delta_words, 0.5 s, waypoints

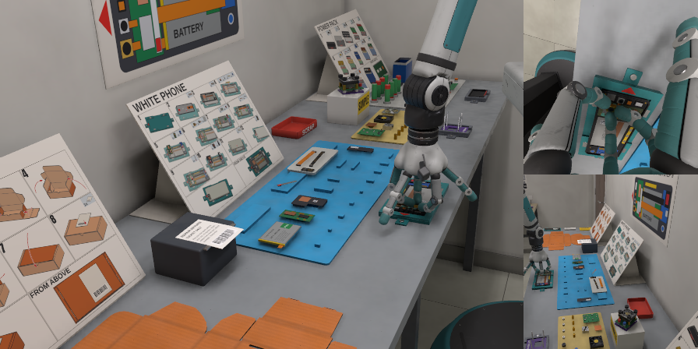R 299 559 1084, -2 100 -1, -41 0 91, 12, tips 0 -14 133, 113 -37 129, 8 11 133, -8 12 132, -112 -37 129. Base. Camera 576, -2 39 92, 100 6 0

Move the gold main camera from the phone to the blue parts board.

R down 1 close 12t500505497i494502505m497498498r502498498l506502505 B500500500
